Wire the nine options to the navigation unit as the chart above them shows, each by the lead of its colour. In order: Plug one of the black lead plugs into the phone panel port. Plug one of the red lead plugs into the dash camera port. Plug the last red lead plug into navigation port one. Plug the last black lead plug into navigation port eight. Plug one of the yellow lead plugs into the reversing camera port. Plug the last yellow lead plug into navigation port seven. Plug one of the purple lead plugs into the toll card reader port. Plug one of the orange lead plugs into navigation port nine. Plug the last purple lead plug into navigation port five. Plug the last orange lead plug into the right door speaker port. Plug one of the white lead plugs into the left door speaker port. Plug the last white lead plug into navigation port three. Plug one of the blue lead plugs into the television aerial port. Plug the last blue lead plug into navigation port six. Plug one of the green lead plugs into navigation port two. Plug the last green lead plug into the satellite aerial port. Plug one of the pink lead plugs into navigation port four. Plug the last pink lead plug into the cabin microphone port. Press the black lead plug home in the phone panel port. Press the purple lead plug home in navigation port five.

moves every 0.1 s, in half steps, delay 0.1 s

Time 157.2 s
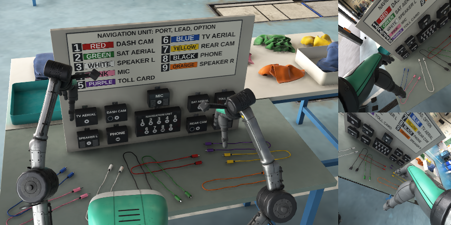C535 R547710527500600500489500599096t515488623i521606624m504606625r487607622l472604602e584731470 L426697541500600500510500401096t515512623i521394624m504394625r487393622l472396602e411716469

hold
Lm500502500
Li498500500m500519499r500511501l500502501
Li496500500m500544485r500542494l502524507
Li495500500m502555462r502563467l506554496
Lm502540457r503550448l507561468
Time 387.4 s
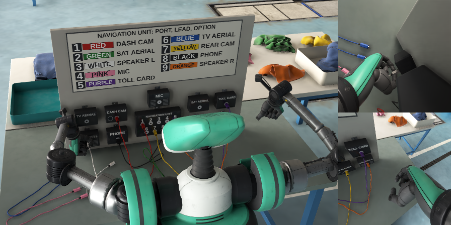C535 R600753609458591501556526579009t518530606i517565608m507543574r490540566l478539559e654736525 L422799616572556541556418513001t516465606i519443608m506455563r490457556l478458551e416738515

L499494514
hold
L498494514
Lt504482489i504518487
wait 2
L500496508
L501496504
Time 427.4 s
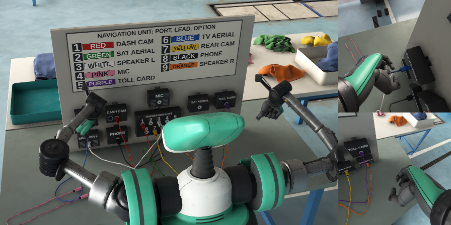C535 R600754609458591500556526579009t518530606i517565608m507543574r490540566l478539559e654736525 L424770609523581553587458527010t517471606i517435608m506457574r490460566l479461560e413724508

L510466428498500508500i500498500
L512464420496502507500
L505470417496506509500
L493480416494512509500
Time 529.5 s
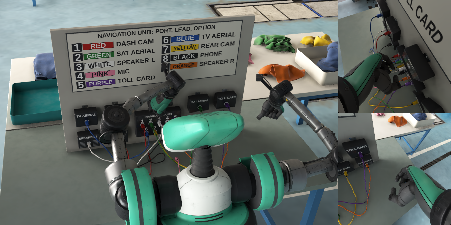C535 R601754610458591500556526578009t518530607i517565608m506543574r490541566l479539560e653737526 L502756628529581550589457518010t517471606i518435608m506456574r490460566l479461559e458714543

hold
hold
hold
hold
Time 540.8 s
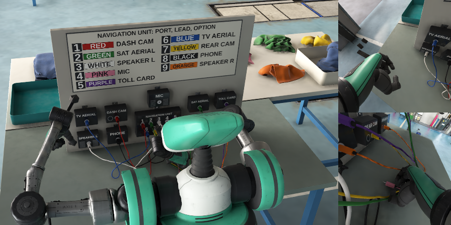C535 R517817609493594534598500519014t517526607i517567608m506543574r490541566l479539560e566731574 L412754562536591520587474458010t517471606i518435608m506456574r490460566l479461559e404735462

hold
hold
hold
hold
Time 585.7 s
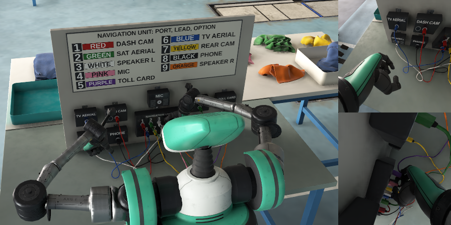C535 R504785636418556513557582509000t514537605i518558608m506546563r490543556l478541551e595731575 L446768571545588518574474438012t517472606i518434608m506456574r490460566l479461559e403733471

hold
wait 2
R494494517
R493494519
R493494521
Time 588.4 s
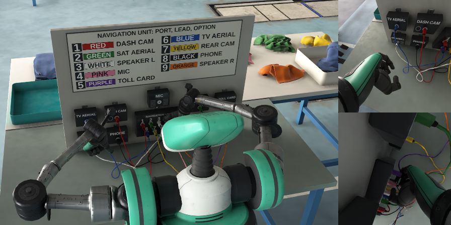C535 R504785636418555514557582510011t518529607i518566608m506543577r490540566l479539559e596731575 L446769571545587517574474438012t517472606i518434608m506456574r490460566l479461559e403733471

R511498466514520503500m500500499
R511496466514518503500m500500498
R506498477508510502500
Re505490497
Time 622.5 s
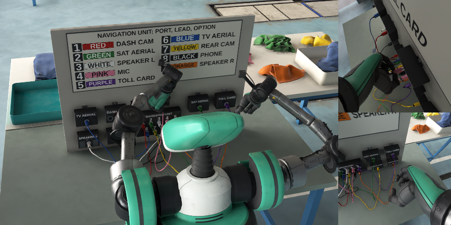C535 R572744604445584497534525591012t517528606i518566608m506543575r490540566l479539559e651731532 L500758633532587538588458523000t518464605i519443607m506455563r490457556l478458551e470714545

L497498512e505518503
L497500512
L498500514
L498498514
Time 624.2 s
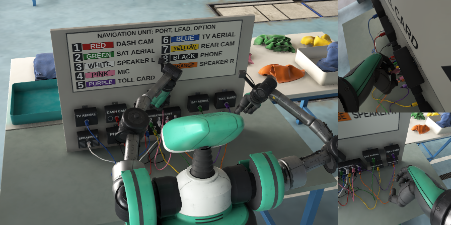C535 R572744604445584497534525591012t517528606i518566608m506543575r490540566l479539559e651731532 L500757635531587538588458524000t514463604i518441608m506455563r490457556l478458551e474717546

L496500517
L496500517
L496500517
hold
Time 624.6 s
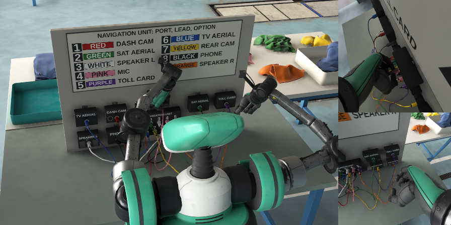C535 R573743603445584497534525591012t517528606i518566608m506543575r490540566l479539559e651731532 L500757636531587538588458524000t514462604i518441608m506455563r490457556l478458551e476718546

L494500515
hold
hold
hold
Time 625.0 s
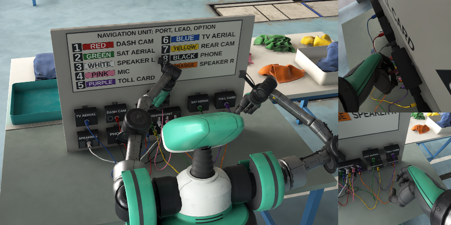C535 R573744604445584497534525591012t517528606i518566608m506543575r490540566l479539559e651731532 L500757637531587539588458524000t514463604i518441608m506455563r490457556l478458551e476718546

hold
L500498502
L500500498t504488494i503515491
L500500498t501496498i501506497
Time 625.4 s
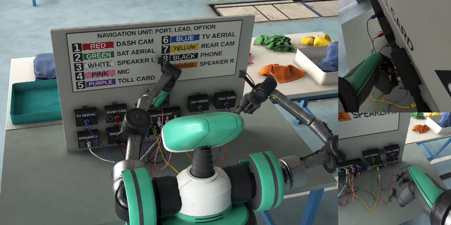C535 R573744604445584497534525591012t517528606i518566608m506543575r490540566l479539559e651731532 L500758637531587539588458523000t515463604i518441608m506455563r490457556l478458551e476718546

Lt499500500i499500500
Lt499501500i499499500
Lt500502501i500498500
Lt500503501i500498499
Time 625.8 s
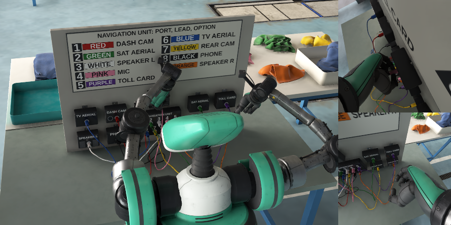C535 R573744604445584497534526591012t517528606i518566608m506543575r490540566l479539559e651731532 L499757637531587539588458523002t514464604i518439609m506455563r490457556l478458551e475718546

Lt501505502i500496499m500500502r500501501l500501501
Lt502505501m500501506r500500503
Lt503503501m500502507r500502506l501502505
Lm500501507r500501503l501501504
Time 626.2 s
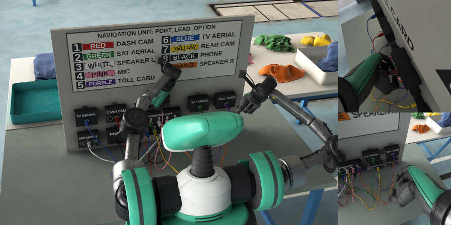C535 R572744604445584497534526591012t517528606i518566608m506543575r490540566l479539559e651731532 L500758637532587538588458523009t515470606i518435608m506456567r490457558l478459552e475718546

L500498498502500500500m500500505r500503504l501502504
L503498486508496502500m500499504r500502504l501501503
L507496473516492504500t501501500e436488490
L507496465519492505500i500501500
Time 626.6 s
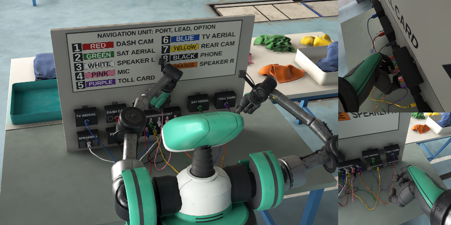C535 R573744604445584497534526591012t517528606i518566608m506543575r490540566l479539559e651731532 L500758635530586542588458523009t517470606i518435608m506456573r490461564l479462557e472717546

L506496467518492502500r500499501l500500501
L505496479r500499501
hold
Ll500499501
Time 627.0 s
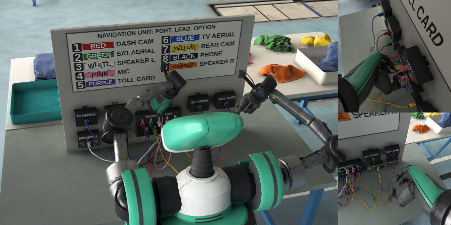C535 R572744604445584497534525591012t517528606i518566608m506543575r490540566l479539559e651731532 L501757630526581552587457523010t518471606i518436608m506456574r490460565l479462559e461714543

hold
L501496496t500501500i500498500
L504486474499500504500
L506476450499500506500
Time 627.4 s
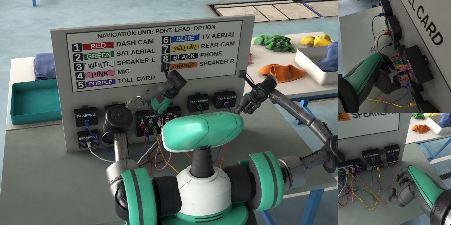C535 R572744604445584497534526591012t517528606i518566608m506543575r490540566l479539559e651731532 L501756629526582552587457523011t518471606i518435608m506456574r490460566l479461559e461714543

L509468432499500506500
L509464422498500508500
L502464418498500510500
L487470420498500510500e463462468
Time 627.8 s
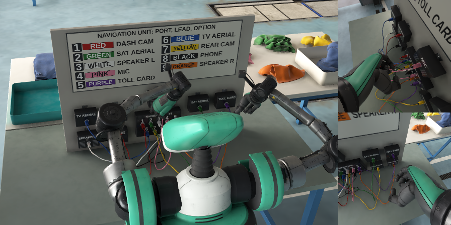C535 R572744604445584497534526591012t517528606i518566608m506543575r490540566l479539559e651731532 L503750615521583551590463523012t518472606i518434608m506456574r490460566l479461559e455709540

L455482425497500512500e454448453
L423492429497498514500e441450442
L403504436497498514500e428474441
L394510444497498514500e422494441
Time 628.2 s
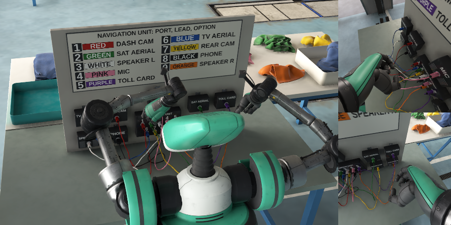C535 R573744604445584497534526591012t517528606i518566608m506543575r490540566l479539559e651730532 L492747599514585551593471524012t518472606i518434608m506456574r490460566l479461560e446700530

L391522458497498514500e427508446
L391532472498498516500
L396548494499498520500
L403560515499498520500
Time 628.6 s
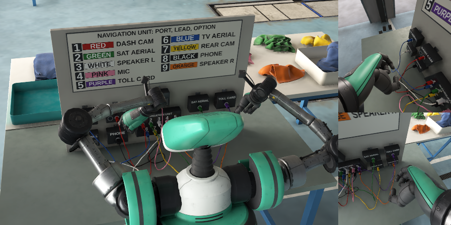C535 R572744604445584497534526591012t517528606i518566608m506543575r490540566l479539559e651730532 L469752592504586550595481525012t518472606i518434608m506456574r490460566l479461560e430700519

L412570531501500521500
L418574539501500521500
L431574538501498519500
L446572536500498515500
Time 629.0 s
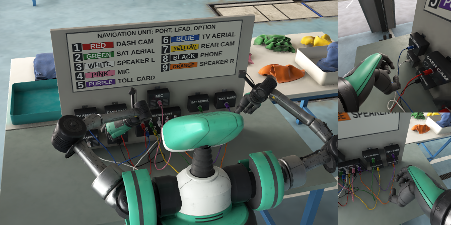C535 R572744604445584497534526591012t517528606i518566608m506543575r490540566l479539559e651730532 L450767598492586550597495525012t518472606i518434608m506456574r490460566l479461560e425707518

L465570532502500509500
L480568530501500504500
L493566527501500502500
L499566527
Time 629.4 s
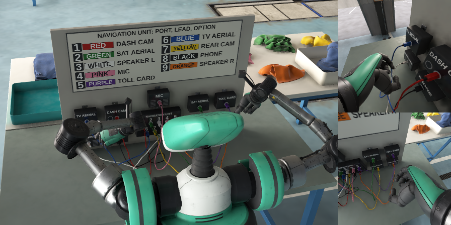C535 R572744604445584497534525591012t517528606i518566608m506543575r490540566l479539559e651730532 L443779604487585551597500526012t518472606i518434608m506456574r490460566l479461560e426714523

L504564526
L510558527
L520542526
L533526525
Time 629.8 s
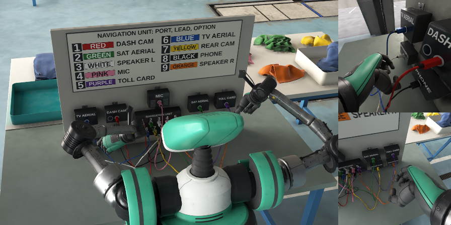C535 R572744604445584497534525591012t517528606i518566608m506543575r490540566l479539559e651730532 L445794611486585551597500526012t518472606i518434608m506456574r490460566l479461560e430720529

L540516522
L540514520
L531520518
L519524515
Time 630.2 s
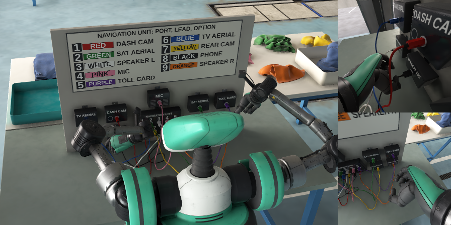C535 R573744604445584497534525591012t517528606i518566608m506543575r490540566l479539559e651730532 L452798615486585551597500526012t518472606i518434608m506456574r490460566l479461560e436724535

L508516508
hold
L500500498
hold
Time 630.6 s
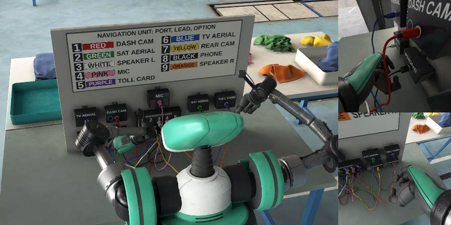C535 R572744604445584497534526591012t517528606i518566608m506543575r490540566l479539559e651730532 L454801617487585551597500526012t518472606i518434608m506456574r490460566l479461560e439727538

hold
hold
L495502513
L489504528
L487506534
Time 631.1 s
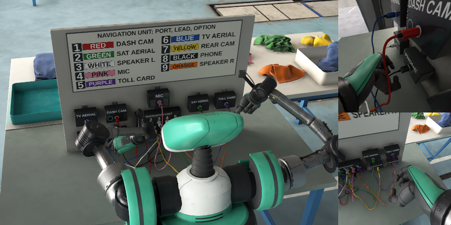C535 R572744604445584497534525591012t517528606i518566608m506543575r490540566l479539559e651730532 L454801618487585551597500526012t518472606i518434608m506456574r490460566l479461560e440727538

L490504532
L493502519
hold
hold
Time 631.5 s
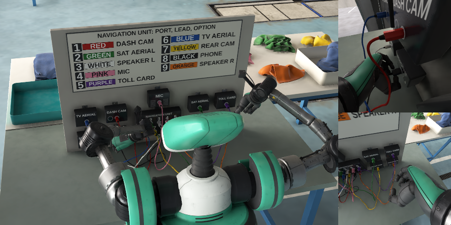C535 R573744604445584497534526591012t517528606i518566608m506543575r490540566l479539559e651730532 L452802624487585551597500526012t518472606i518434608m506456574r490460566l479461560e442729540

Lt500497500i500503500
Lt500495500i500505500
Lt500499500i500505500
Lt500501500i501505500
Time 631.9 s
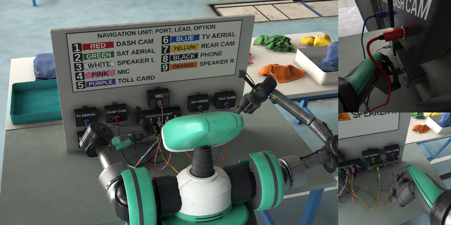C535 R573744604445584497534526591012t517528606i518566608m506543575r490540566l479539559e651730532 L452802624487585551597500525008t518470607i518437608m506456574r490460566l479461560e442729540

Li501505500
L500500502i501505500
Lt500496498i500504498
Lt501487495i502511494m500500498r500500498l500500498
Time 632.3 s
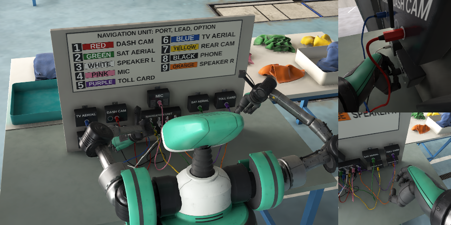C535 R572744604445584497534525591012t517528606i518566608m506543575r490540566l479539559e651730532 L451802624487585551597500526008t517472607i519442608m506456574r490460566l479461560e442729540

Lt502479490i503517488m500500497r500500497
Lt503478489i504519487m500500497l501500497
Lm500500497r500500497
Lt503479488i504520486m500500497r500500497l501499498
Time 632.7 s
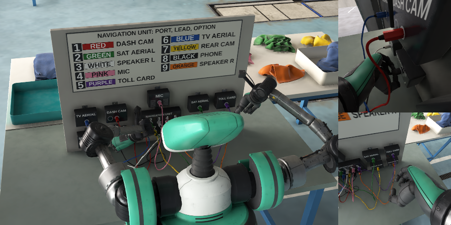C535 R572744604445584497534525591012t517528606i518566608m506543575r490540566l479539559e651730532 L452802624487585551597500526005t517468606i519441608m506456571r490460563l479461557e442729540

Li504521486m500500497l500500498
Lt503479488m500500497r500500497l500500498
hold
Lm500500497r500499497l500499498
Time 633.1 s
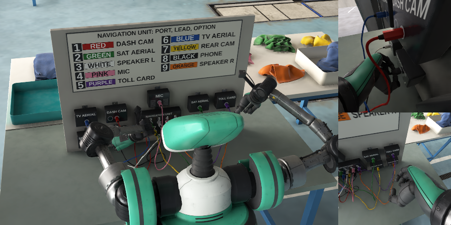C535 R572744604445584497534526591012t517528606i518566608m506543575r490540566l479539559e651730532 L452802624487585551597500526004t517468606i519441608m506456567r491460560l479460554e442729540

L499498504
L500496506m500500497l500499498
L502496509m500499498r499499499
L501494511
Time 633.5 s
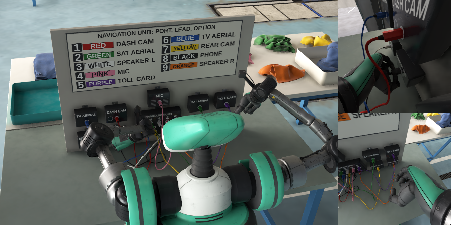C535 R572744604445584497534525591012t517528606i518566608m506543575r490540566l479539559e651730532 L452802624487585551597500526004t517467606i519441608m506456564r491459557l479459552e443729540

L501494513
L500494515i504521486m500500499r500499499l500499499
L500496515
L502496515
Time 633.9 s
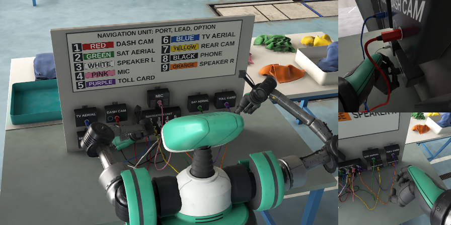C535 R572744604445584497534525591012t517528606i518566608m506543575r490540566l479539559e651730532 L452802625486585551597500526004t516467606i518441608m506455563r490458556l478458551e443730540

L502496517500502502500
hold
L499496518
hold
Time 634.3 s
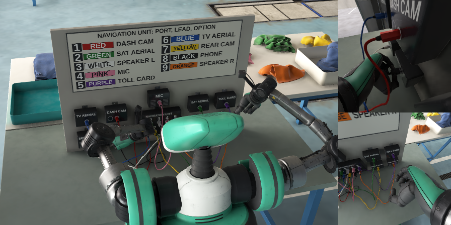C535 R572744604445584497534525591012t517528606i518566608m506543575r490540566l479539559e651730532 L452802625486585551597501526004t515467606i518440608m506455562r490458556l478458551e444730541

L499496518
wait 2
L501498511
L501498504
L500498498
